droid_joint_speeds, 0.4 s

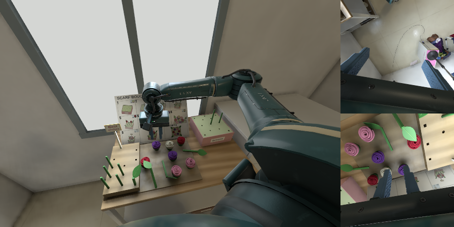R joints 91 51 -96 110 -91 85 -90, 429 -211 198, 0 0 -100, 51 86 0, 26. L joints 121 87 -89 133 115 -112 79, 268 337 359, 0 -1 -100, -48 88 0, 110. Torso joints 413. Base. Head -36 37. Camera 100 -51 595, 65 -46 -60, -58 -81 0

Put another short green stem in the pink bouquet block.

[-0.04, -0.71, -0.01, -0.27, -0.02, -0.04, -0.17, 0.76, 0.00, 0.00, 0.00, 0.00, 0.00, 0.00, 0.00, 0.00, -0.001, 0.000, 0.000, 0.000, 0.00, 0.00]
